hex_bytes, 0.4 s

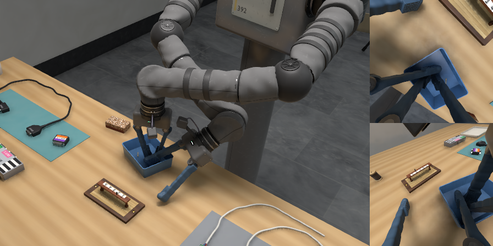R -35 776 770, -76 60 -25, -33 -1 95, 124. L -51 780 864, 0 100 0, -99 0 12, 4. Camera 798, 3 60 80, 100 -6 0

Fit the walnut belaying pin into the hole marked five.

8008008008008008000008007FF819800800838F1A
